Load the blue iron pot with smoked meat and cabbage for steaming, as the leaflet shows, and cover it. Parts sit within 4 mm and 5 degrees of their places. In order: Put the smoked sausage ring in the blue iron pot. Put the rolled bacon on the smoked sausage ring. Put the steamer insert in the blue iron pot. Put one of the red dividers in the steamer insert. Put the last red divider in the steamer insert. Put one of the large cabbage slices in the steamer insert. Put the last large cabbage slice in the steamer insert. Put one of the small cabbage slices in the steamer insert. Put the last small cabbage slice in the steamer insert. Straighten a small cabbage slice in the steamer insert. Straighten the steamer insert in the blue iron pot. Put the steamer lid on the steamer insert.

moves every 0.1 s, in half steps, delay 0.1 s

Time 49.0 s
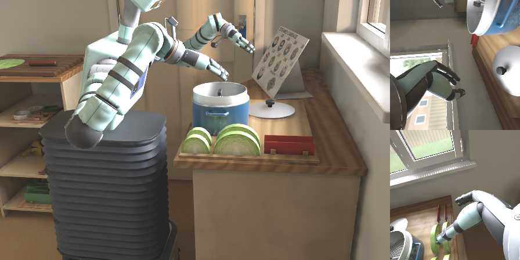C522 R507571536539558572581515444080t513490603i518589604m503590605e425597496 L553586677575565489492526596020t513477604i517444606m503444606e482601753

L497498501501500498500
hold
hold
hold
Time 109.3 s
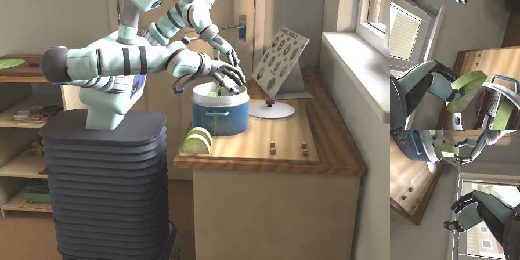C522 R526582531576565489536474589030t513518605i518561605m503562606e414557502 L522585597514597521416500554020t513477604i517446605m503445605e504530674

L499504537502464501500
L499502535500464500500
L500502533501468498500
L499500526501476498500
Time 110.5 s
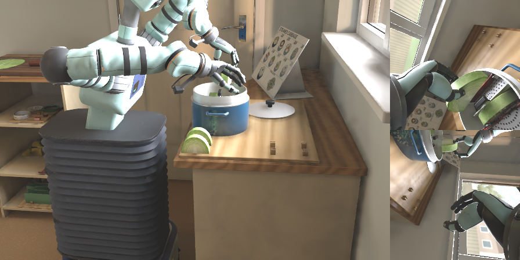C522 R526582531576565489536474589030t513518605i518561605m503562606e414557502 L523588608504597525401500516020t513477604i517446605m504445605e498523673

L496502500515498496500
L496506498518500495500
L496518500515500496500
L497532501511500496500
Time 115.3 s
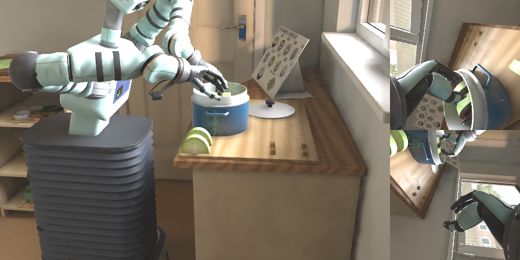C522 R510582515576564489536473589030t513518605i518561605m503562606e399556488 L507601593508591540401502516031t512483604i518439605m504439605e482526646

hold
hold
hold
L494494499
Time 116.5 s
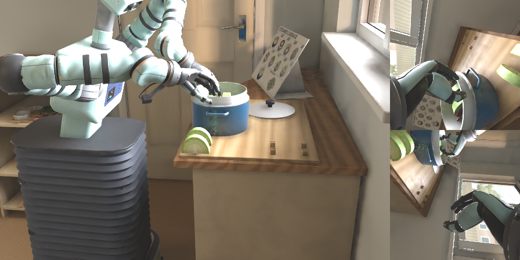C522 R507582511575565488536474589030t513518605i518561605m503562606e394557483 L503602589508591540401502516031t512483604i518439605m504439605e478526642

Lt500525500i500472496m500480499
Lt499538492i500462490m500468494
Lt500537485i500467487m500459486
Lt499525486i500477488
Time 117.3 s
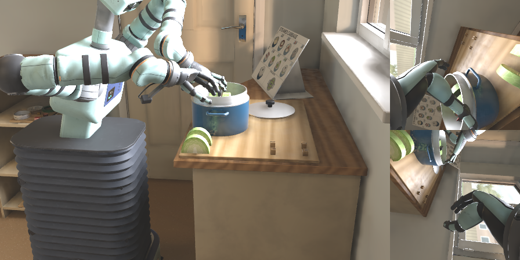C522 R506582511576565488536474589030t513518605i518561605m503562606e394556483 L503602589508591540401502516081t512530590i518390590m503390592e478526642

L495506498494500499500t500491507i500511509m500510508
L493518492487500499500t500489509i500511509m500512509
L487532485480502495500t500491507m500508506
L483542479474502495500i500506503m500506503
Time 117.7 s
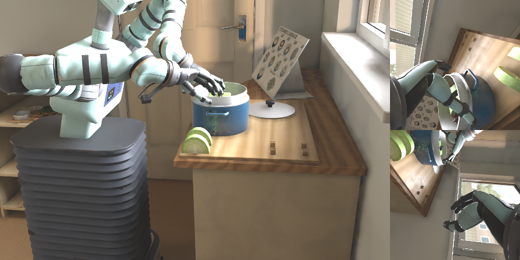C522 R506582511576565488536474589030t513518605i518561605m503562606e394556483 L502604587509593535401503516081t513524596i518399597m504398598e479527642

L480548476469502495500t500496502m500503502
L480552476468502494500t500501499i500505502m500502501
L480550476468502494500t500507495i500499500
L483544479471502496500t500502499i500499500
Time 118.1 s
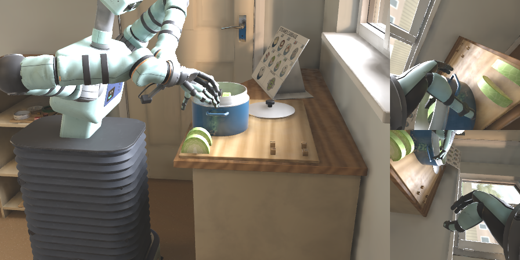C522 R507582511575565488536474589030t513518605i518561605m503562606e394556483 L499615581513598515402511516081t513518600i518405601m504404602e481531639

L487532485479502497500t500496502i500501500m500501500
L491518491486502498500t500488505i500507502m500504501
L495506498t500499500i500499500m500500501
Lt500499500i500499500m500501500
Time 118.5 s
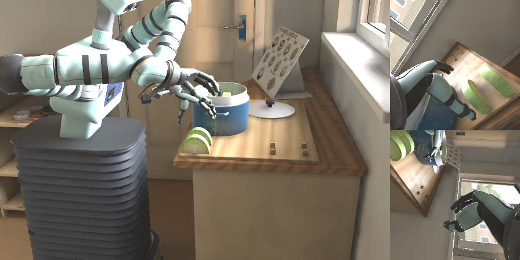C522 R507582511575565488536474589030t513518605i518561605m503562606e394556483 L496623576516599498402516515081t513514601i518409602m504406602e483535636

Lt500504498i500496499m500498499
Lt500501500i500499499
L498502504
L498514504
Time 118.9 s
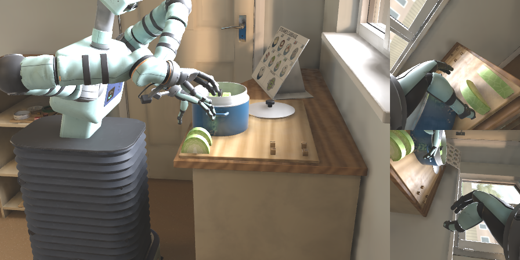C522 R506582511576565488536474589030t513518605i518561605m503562606e394556483 L496624577516599498402516515081t513517600i518405601m504404602e483536636

L497528501
L496544500
L497550501
L498542504
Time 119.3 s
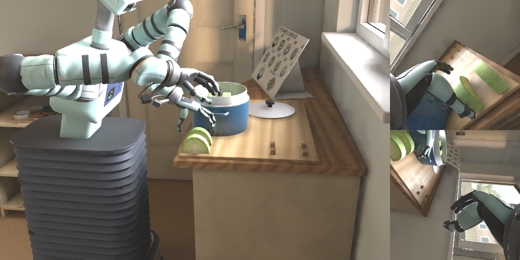C522 R507582511575565488536474589030t513518605i518561605m503562606e394556483 L496632576516599498402516515081t513517600i518405600m504404602e484540633

L497530503
L498518504
L498510504
hold
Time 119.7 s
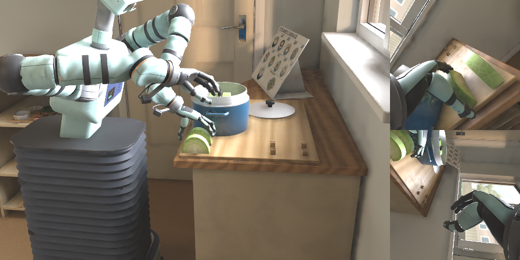C522 R507582511575565488536474589030t513518605i518561605m503562606e394556483 L496638577516599498402516515081t513517600i518405600m504404602e485545629

L497498501
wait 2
Lt500495502i500502501m500503502
Lt500494503i500503502m500504503
Lm500504503
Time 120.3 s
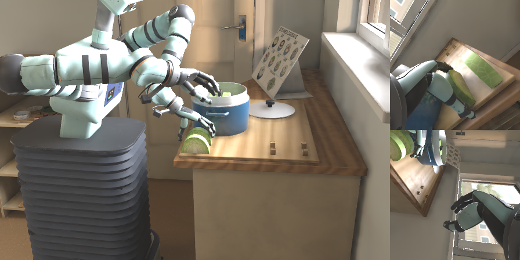C522 R507582511576565488536474589030t513518605i518561605m503562606e394556483 L496639576516599498402516515081t513515601i518406601m504406603e485545629

Lt500497502i500503502m500505502
Lt500496502i500504502m500506501
Lt500496501i500504502m500506500
Lt500496501i500504502m500499500
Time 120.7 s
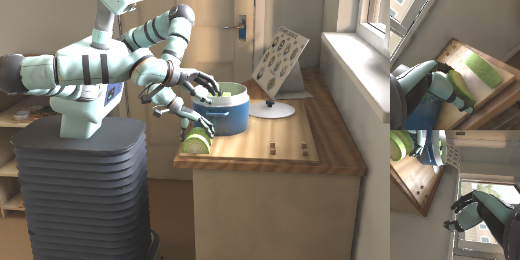C522 R507582511575565488536474589030t513518605i518561605m503562606e394556483 L496639576516599498402516515081t512510603i518409603m504411605e485545629

Lt500502499
Li500503501
Lt500491502i500502500m500504500
Lt500484503i500505501m500507500
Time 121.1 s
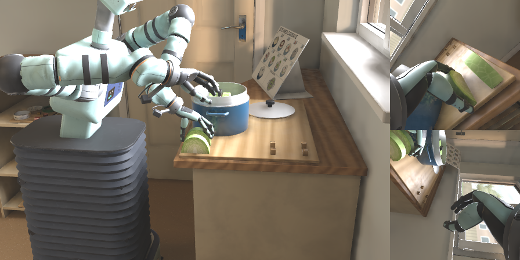C522 R507582511576565488536474589030t513518605i518561605m503562606e394556483 L496638576516599498402516515081t512510603i518412605m504410605e485545629

Lt501478503i500509502m500508501
Li500510503
Lt501480502i500512504m500509501
hold
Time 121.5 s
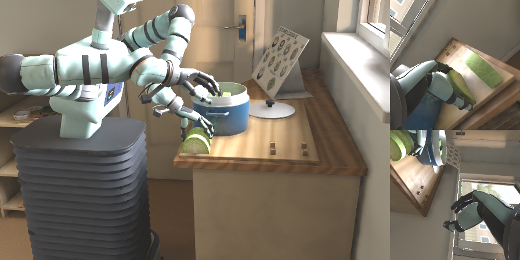C522 R506582511576564488536474589030t513518605i518561605m503562606e394556483 L496638576516599498402516515080t513505604i518413605m504413605e485545629

Li499513503
hold
L499498502t500480501i499510502
L499494502
L498486504
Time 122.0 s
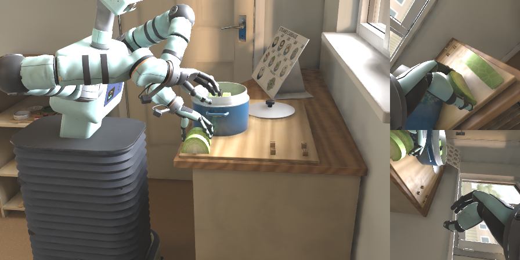C522 R507582511575565488536474589030t513518605i518561605m503562606e394557483 L496638576516599497402516515078t512506604i517416606m504416606e485545629

L497470503
L497454501
L498436504
L498424505500504500500
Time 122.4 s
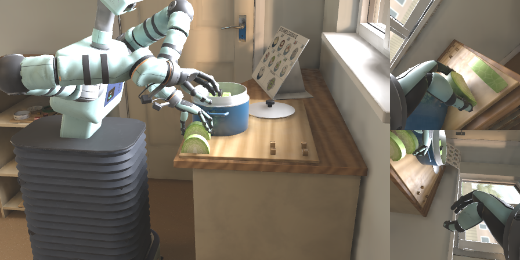C522 R507582511576565488536474589030t513518605i518561605m503562606e394557483 L496631576516599498402516515078t512507604i517416606m503416606e484541631

L499428511500512500500
L501438518500520500500
L502452525500526500500e522490572
L505462528500532500500
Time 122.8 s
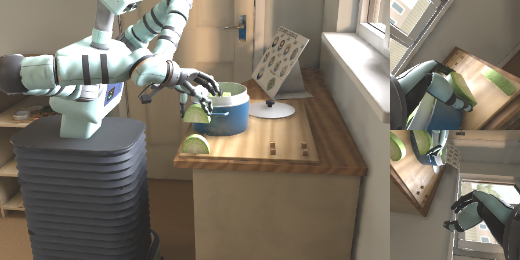C522 R506582511576564488536474589030t513518605i518561605m503562606e394556483 L496617579516599495405516526077t512506604i517416606m503417606e484532642

L504464530500534500500
L504464530500534500500
L502464529500534500500
L502464529500534500500
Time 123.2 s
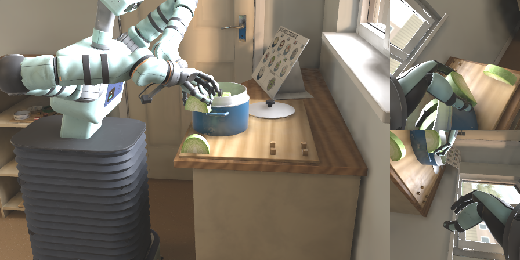C522 R507582511576565488536474589030t513518605i518561605m503562606e394557483 L497608586514599491416516552077t512506604i517416606m503416606e489533665

L502464529500534500500
L504466530502534501500
L504464530502534501500
L503464532500536500500
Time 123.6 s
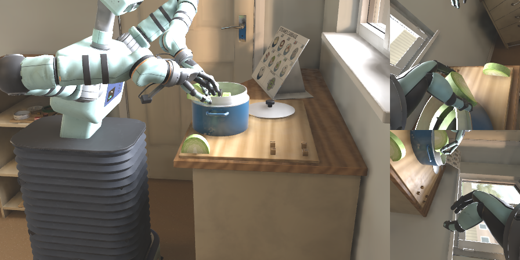C522 R507582511576565488536474589030t513518605i518561605m503562606e394557483 L498602591511599489430516570077t512506604i517416606m503416606e489535679

L503468532500536500500
L503474532499534502500
L504482535499532502500
L504492539500532500500
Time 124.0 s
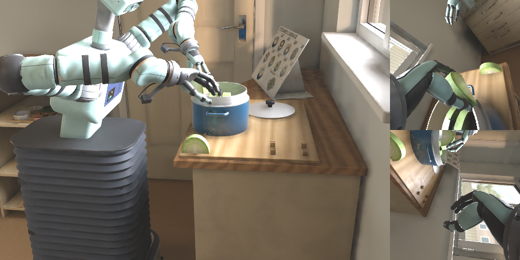C522 R507582511576564488536474589030t513518605i518561605m503562606e394557483 L499596598508599486451516586077t512506604i517416606m503416606e487538695

L505498542500534500500e488526551
L507502543500534500500e488528545
L506504545500534500500
L506506545502534501500
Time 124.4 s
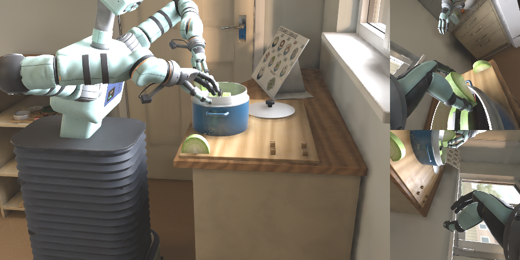C522 R506582511575565488536474589030t513518605i518561605m503562606e394557483 L500597608503599484477516596077t512506604i517416606m503416606e483546709

L506506545502536501500
L504506544500536500500
L503506541500534500500
L503504537502530501500
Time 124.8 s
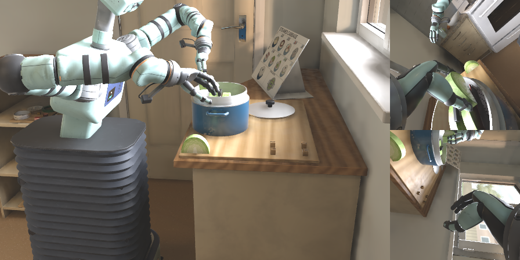C522 R507582511575565488536474589030t513518605i518561605m503562606e394557483 L502598616500599483500517599077t512506604i517417606m503416606e482553715

L503502528502524501500t502479502i500507502m500504500
L501500518500516500500
hold
hold
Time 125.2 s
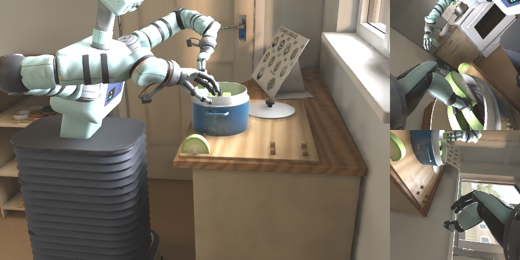C522 R507582511575565488536474589030t513518605i518561605m503562606e394557483 L502599621497599483515517597077t513505604i517415606m503415605e481557718

hold
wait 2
L497500501
hold
hold
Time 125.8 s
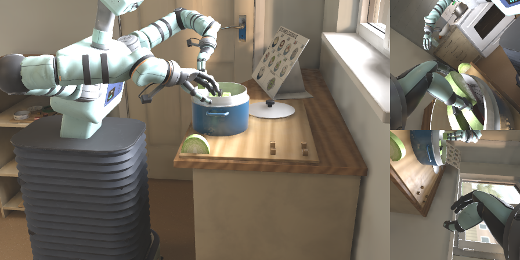C522 R507582511575565488536474589030t513518605i518561605m503562606e394557483 L502599621497599484515517598077t513505604i518415606m503415605e482557718

L499504502500502500500
L499514502500504500500
L498528499500504500500t500481501i500510502m500507500
L498538499
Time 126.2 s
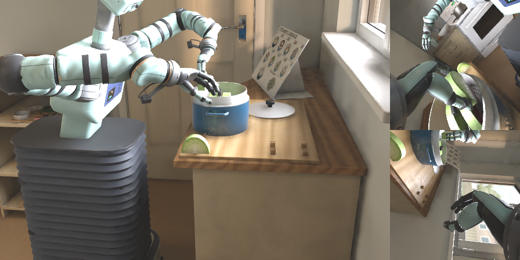C522 R507582511575565488536474589030t513518605i518561605m503562606e394557483 L502601621497599484516516597077t513505604i518415606m503415605e482558717

L497544501e508514497
L497546503e508512497
L497546503
L497546503
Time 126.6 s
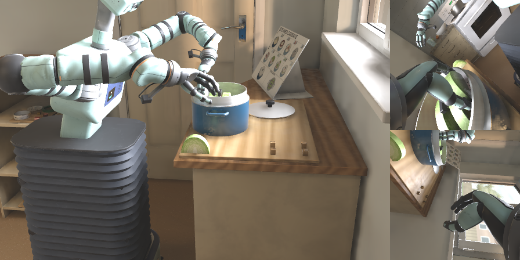C522 R507582511575565488536474589030t513518605i518561605m503562606e394557483 L502611620496599484517517597077t513504604i518415605m503415605e484561717

L497542503
L497534501
L497524501
L497516501t499482502m500507501
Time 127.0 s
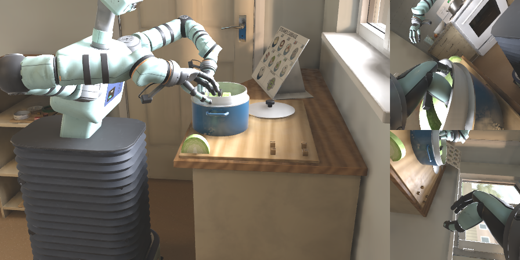C522 R507582511575565488536474589030t513518605i518561605m503562606e394557483 L502622621496599484517517597077t513504604i518415605m503415605e486567717

L497510501
L497506501
L499502502
hold
